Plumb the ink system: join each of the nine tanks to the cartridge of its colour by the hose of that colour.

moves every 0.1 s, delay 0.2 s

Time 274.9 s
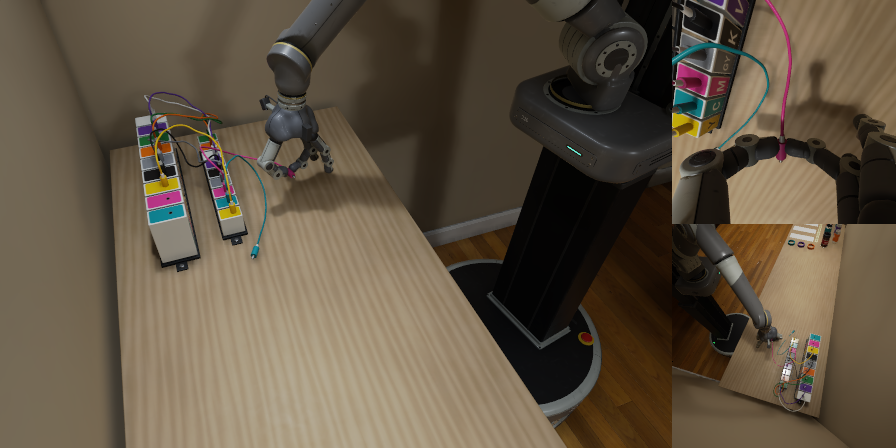C545 R471681479488599493575514565005t500482657i530598675m500511659r470595675e545543473

R495476496500497517500
R492478495501497517500
R489481493501497517500
R487482492502497517500
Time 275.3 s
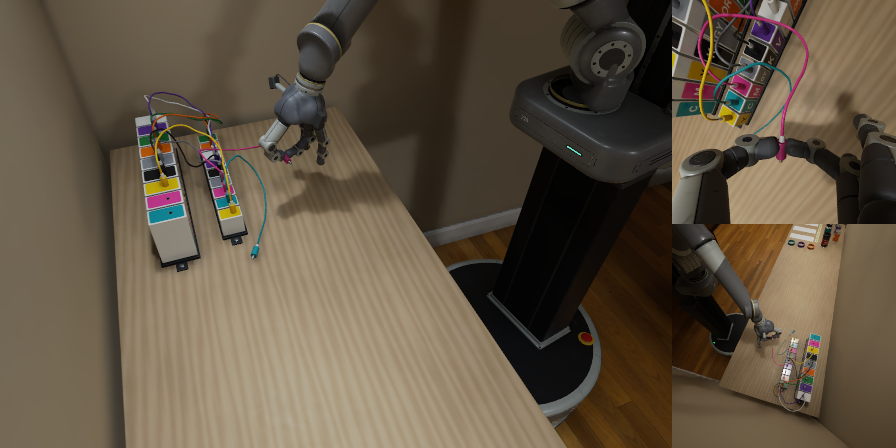C545 R469671477466594492566530569005t500482657i530598675m500511659r470595675e557531479

R485482490503497517500
R482484488504497517500
R478486486506498517500
R476489485508499516500e490506485
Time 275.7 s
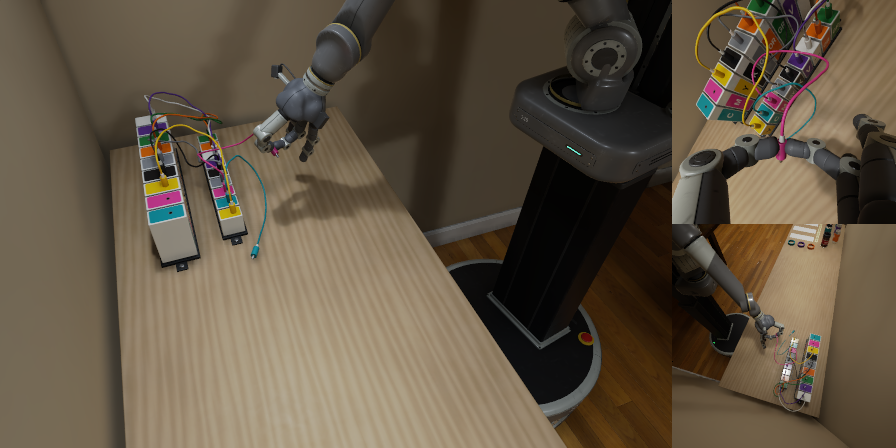C545 R462662473441580493551544573005t500482657i530598675m500511659r470595675e562528488

R473490483510499515500
R472490482511500514500
R471490482511502515500
R471490482511503515500
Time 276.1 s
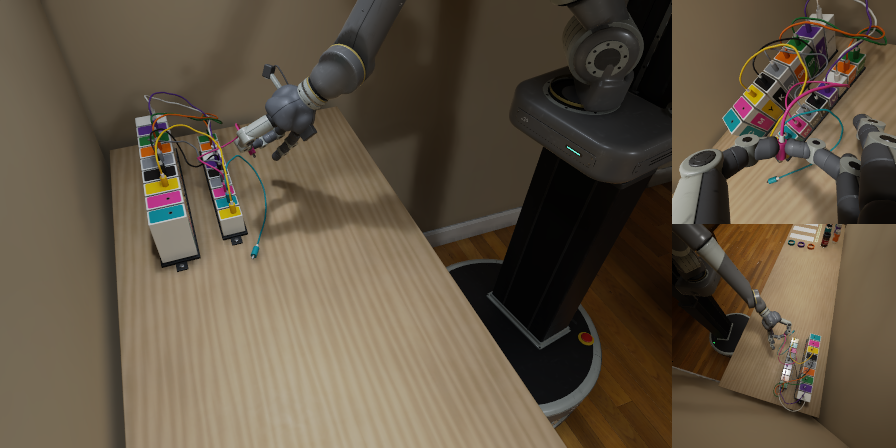C545 R452657467426567499540546579005t500482657i530598675m500511659r470595675e559530484

R472490483511502514500
R474491484512502513500
R475492485514502512500
R475493484515502512500
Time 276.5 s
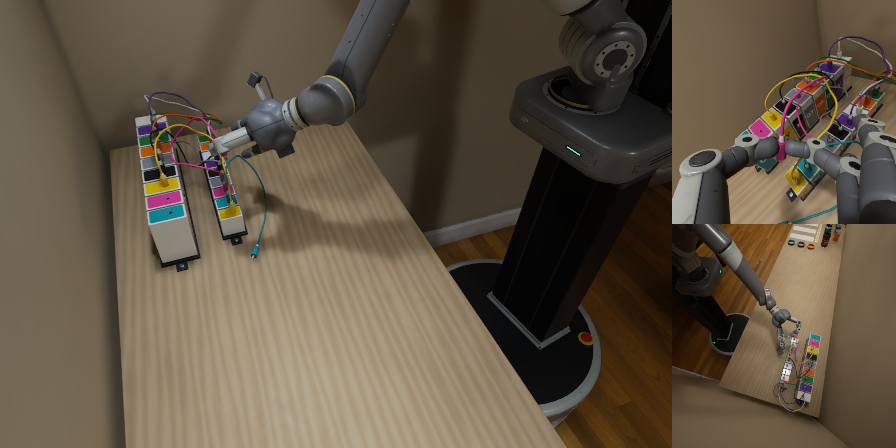C545 R438651459412546512532539586005t500482657i530598675m500511659r470595675e551536471

R475495485515502511500
R474497486514503511500
R472502486515504510500
R472509485516504508500
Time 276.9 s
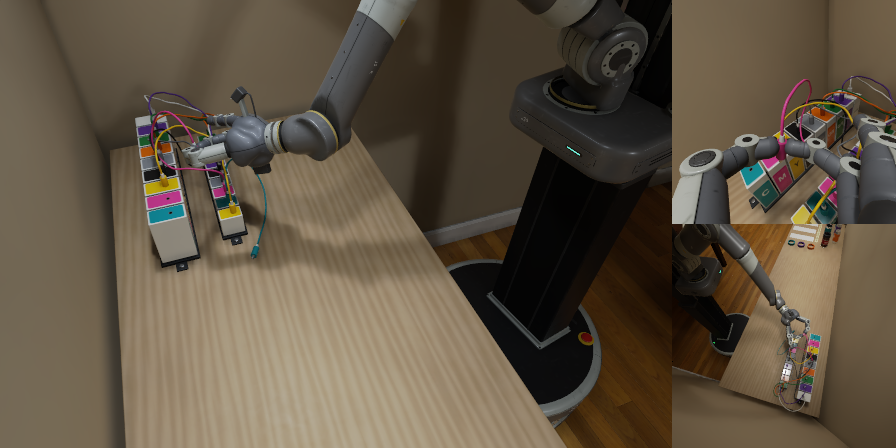C545 R427648453406527522529524593005t500482657i530598675m500511659r470595675e545546459

R472519486515504506500
R474526489514504505500
R483527493510502503500
R492524496505500500500
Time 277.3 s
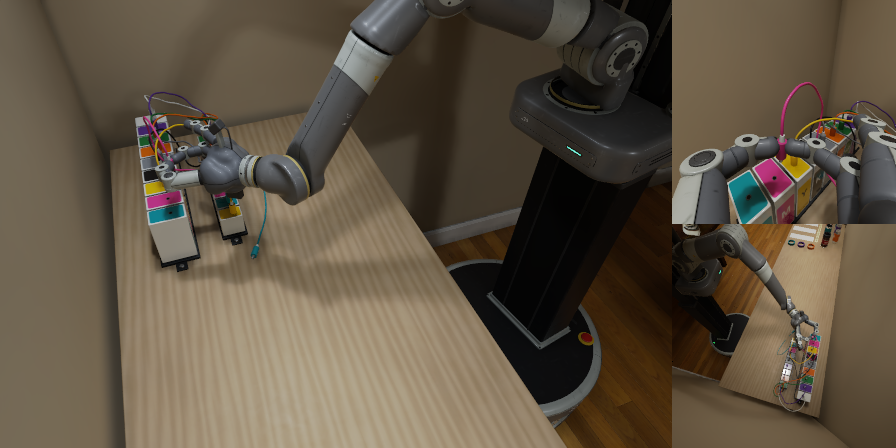C545 R416651448406512532533508594005t500482657i530598675m500511659r470595675e537564448

R497517498
R498512499500500500500
R498507500t500522486i500499500m500467475r500499501
hold
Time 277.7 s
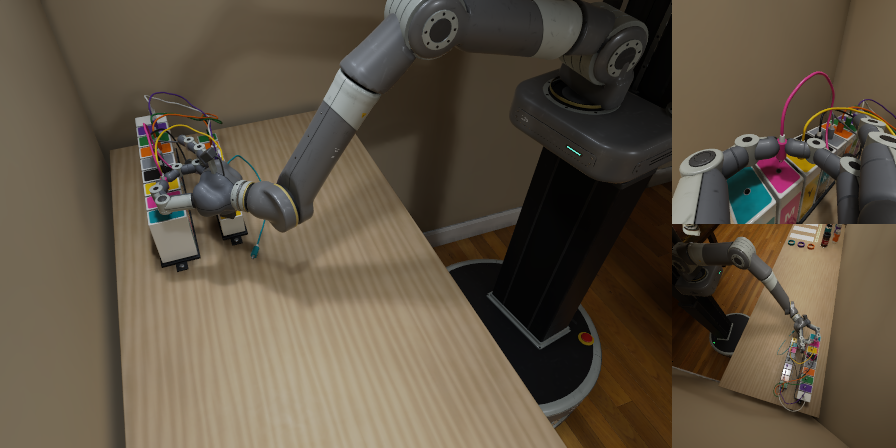C545 R411662446406507534534500594005t500482657i530598675m500511659r470595676e533579443

hold
Ri500498501
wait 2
R500503499500500501500
R500506498501500501500
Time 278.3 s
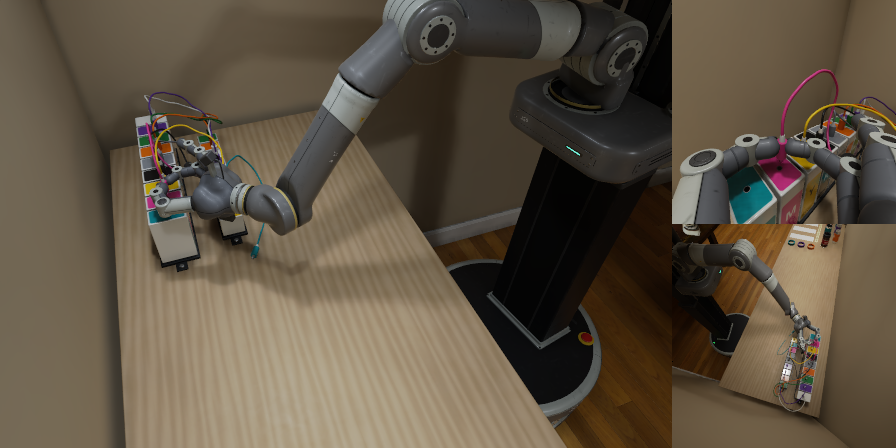C545 R411663446406507535535500594005t500483657i530596676m500511659r470594676e532580443

R500507498
R500505500
R500505501
R500506500
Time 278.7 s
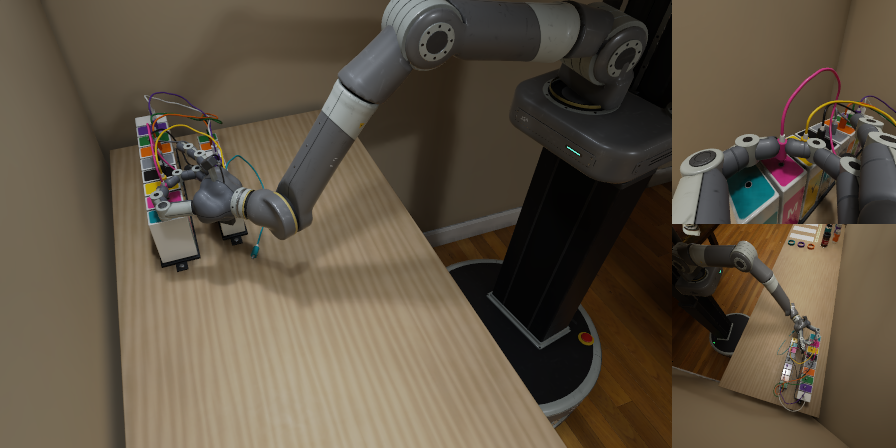C545 R411665445406506535535499594005t500483657i530595676m500511659r470594676e532583442

R500507500
R500510500
R500513500e497510503
R501517500
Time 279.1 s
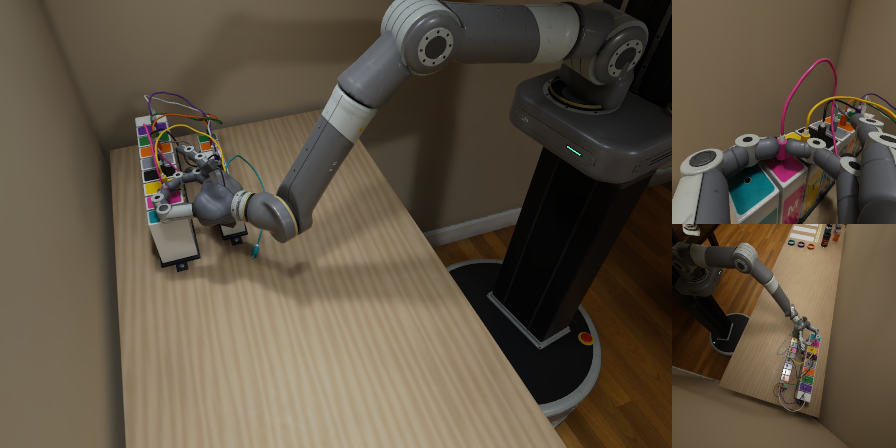C545 R410667445406506535535499594005t500483657i530595676m500511659r470594676e532585442

R501521500
R500522500
R500521500
R500519500
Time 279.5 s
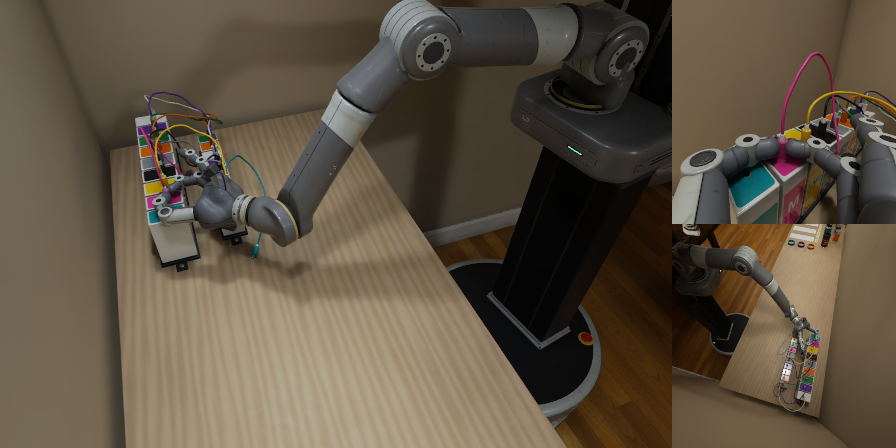C545 R410669445406505535535500594005t500483657i530595676m500511659r470594676e531588443

R500512500
R500505500
R500504500
R500504500500500500500
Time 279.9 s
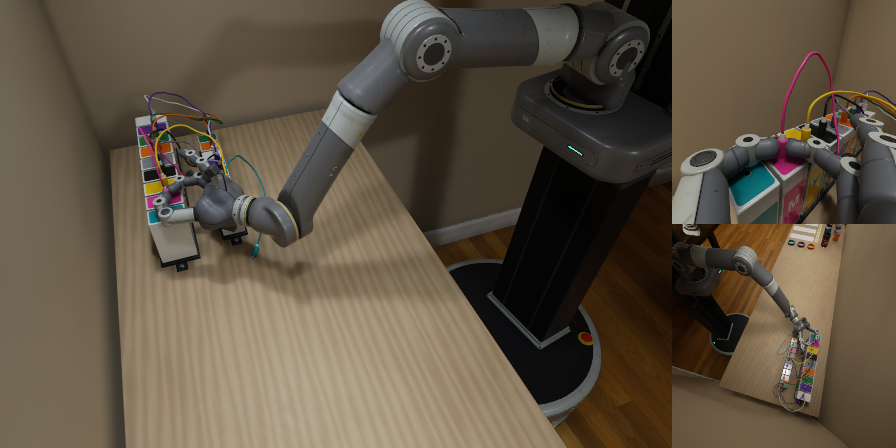C545 R411669445406505535535500594005t500483657i530595676m500511659r470594676e531588443

hold
hold
R499503500t500518488i500502498m500470477r500503499
Rt500506495i500514492m500488490r500515492
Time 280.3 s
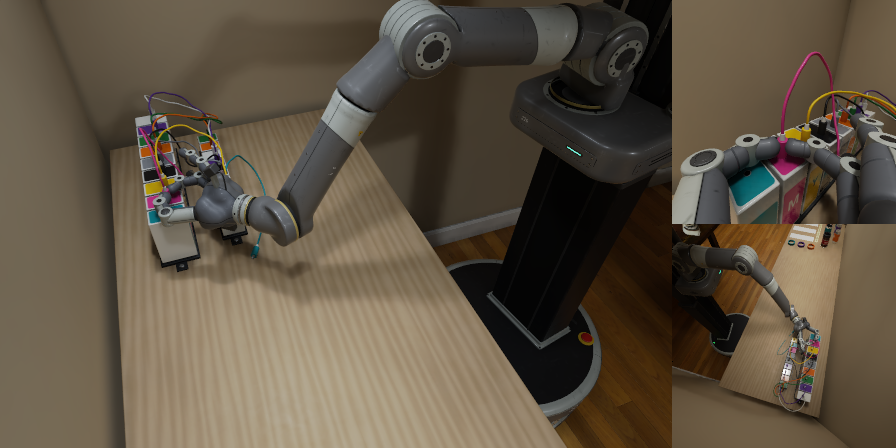C545 R411669445406505535535500594005t500483657i530595676m500511660r470594676e531587443

Rt500490500i500520488m500510499r500521487
Rt500484503i500522486m500519501r500521486
R500502500t500483503i500518487m500521502r500518486
R500498500t500490502m500513501r500515488
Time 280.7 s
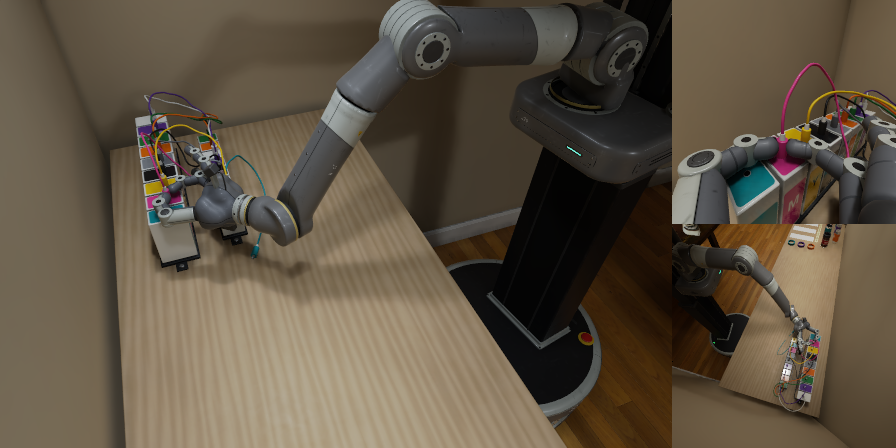C545 R410670445406506534535500594012t500479656i530611668m500515658r470610668e531587443

R501498500m500504500r500513489
R502499499t500499499r500509491
R508497494t500501499r500505495
R515494488498500499500
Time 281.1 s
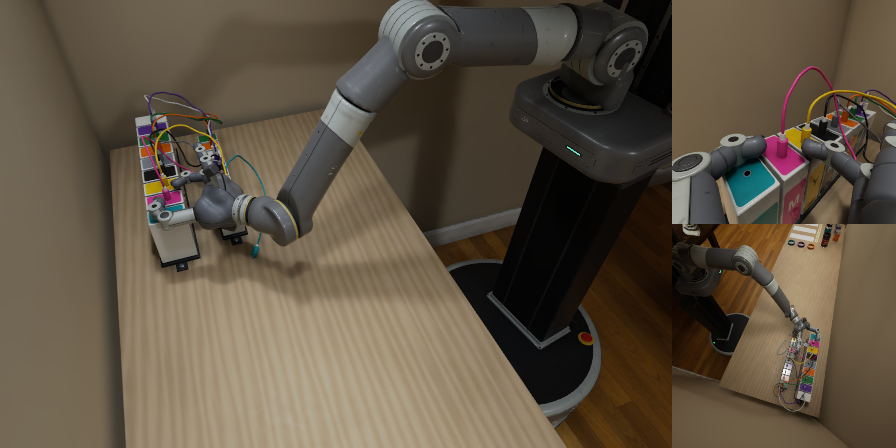C545 R410669445406506534534500594041t500467658i530624657m500531660r470629653e531587443

R519490478495500496500
R519487470491501493500r500500499
R517485466488501490500r500498502
R516484466487501489500r500498502
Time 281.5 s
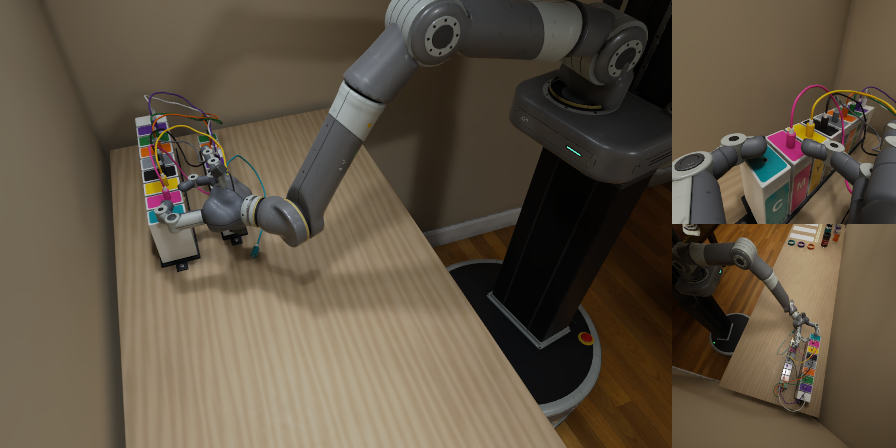C545 R417666438407511534534503594040t500468657i530625657m500531660r470631651e533580441

R516483467486501488500r500497504
R517483467485501488500r500496504
R520479473484500491500e513465513
R524475482484499494500e515462518
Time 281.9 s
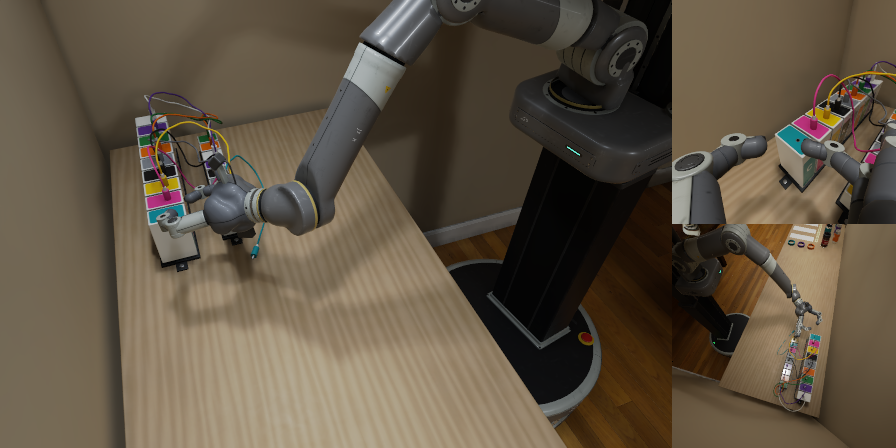C545 R425660423411533530537517591040t500468657i530625657m500531660r470628654e539565441

R526478499484498497500
R525486512484498499500
R520498516483497499500r500503497
R515508515483496498500
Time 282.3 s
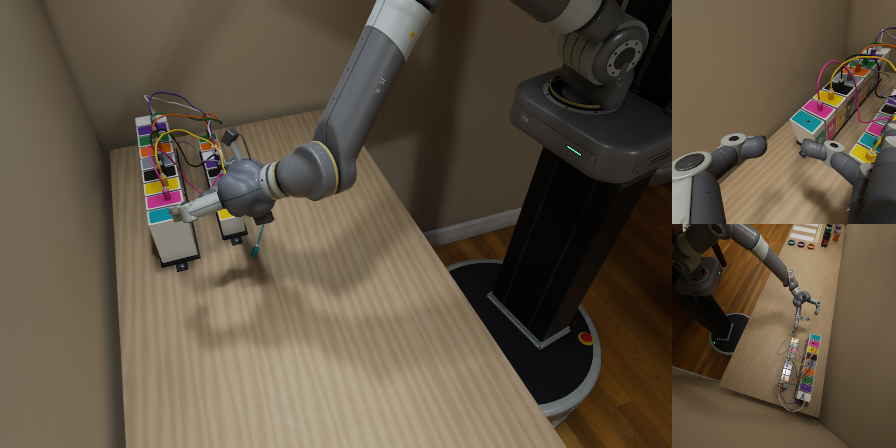C545 R436651417413546519537536586040t500468657i530625657m500531660r470623659e546549448

R512513513483495496500
R509512511483495494500
R507511509484495493500
R506511509484495492500
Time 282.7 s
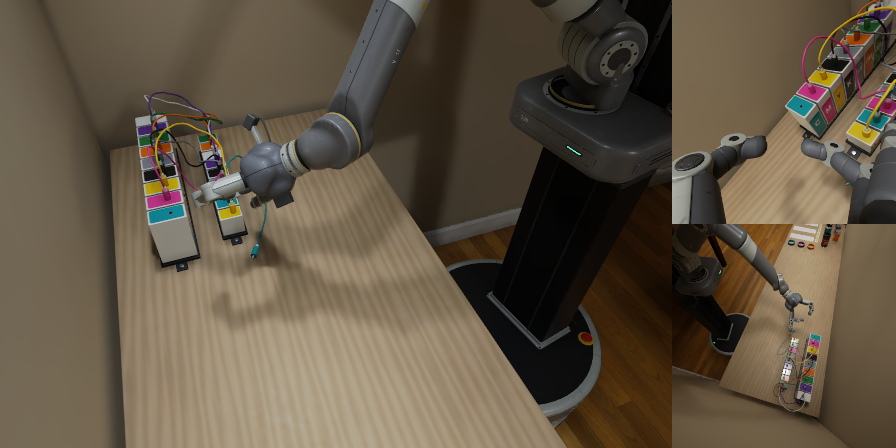C545 R442654423415552501535555576040t500468657i530625657m500531660r470622659e549541460

R505511508484495490500
R504511508485495489500
R504511508486495489500
R504510508486495488500
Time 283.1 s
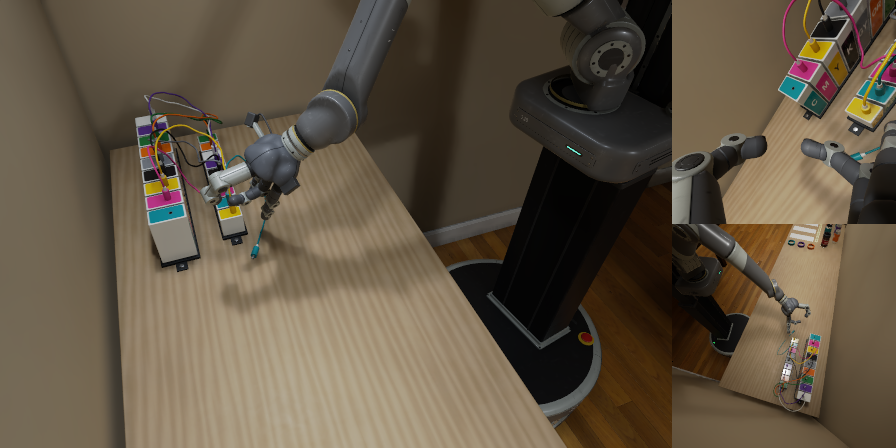C545 R445658425423561482538567564040t500468657i530625657m500531660r470622659e548540476

R504510508487496487500
R504511508489497486500
R503512506491498484500
R503513506492499483500
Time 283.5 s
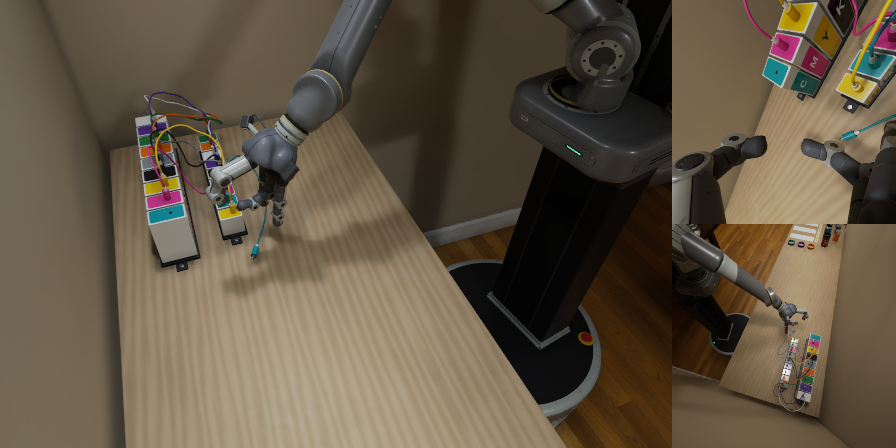C545 R448663428437569465548570552040t500468657i530625657m500531660r470622659e546544493

R503513506494501483500
R503513505497503483500
R503512503501504483500
R503512502503506483500
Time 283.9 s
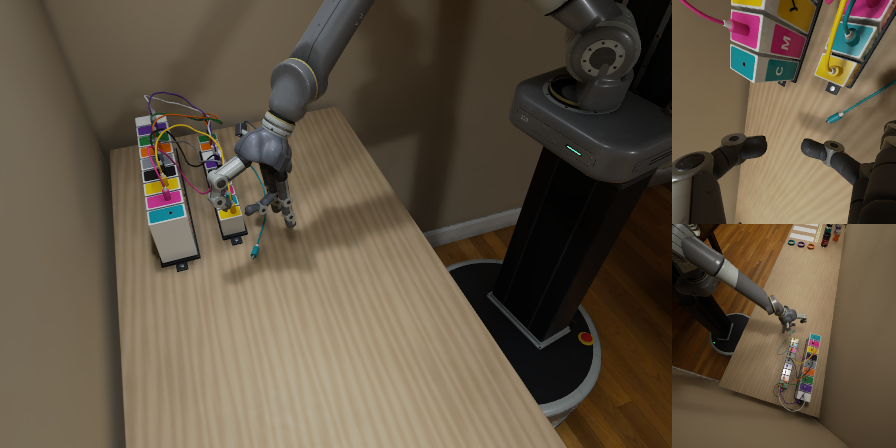C545 R450669431456579458566561545040t500468657i530625657m500531660r470622659e545546493

R503511502505507484500
R502512503507508484500
R502512502508509485500
R502513501509510487500
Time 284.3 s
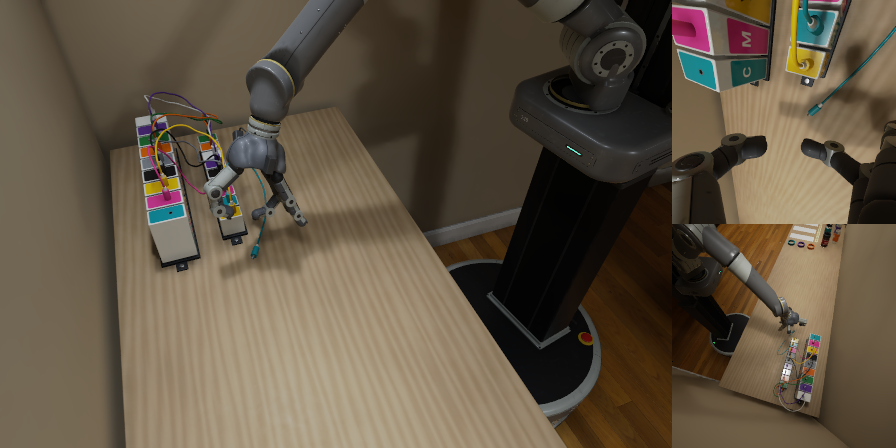C545 R451674432471589464581543541040t500468657i530625657m500531660r470622659e542547475

R502514501509510488500
R501515501509510488500
R501517501510511489500
R502519501509511490500
